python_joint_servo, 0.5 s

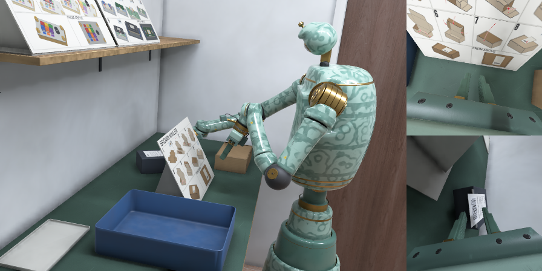R joints 52 19 -56 49 120 -30 -154, 676 -95 908, 61 68 -41, 28 30 91, 36. L joints 28 18 -40 132 87 -165 116, 400 131 990, 43 3 -90, -10 -99 -8, 19. Torso joints 392. Base. Camera 288 1644 1499, 13 -95 -27, -98 -16 8
right.servo_j([0.916, 0.333, -0.971, 0.849, 2.103, -0.528, -2.682])
right.gripper.move(0.036)
left.servo_j([0.485, 0.314, -0.701, 2.295, 1.524, -2.880, 2.017])
left.gripper.move(0.019)
torso.move(0.392)
base.move(0.000, 0.000, 0.000)

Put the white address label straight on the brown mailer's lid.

right.servo_j([0.925, 0.279, -0.940, 0.767, 2.112, -0.543, -2.727])
right.gripper.move(0.000)
left.servo_j([0.483, 0.313, -0.698, 2.293, 1.519, -2.875, 2.009])
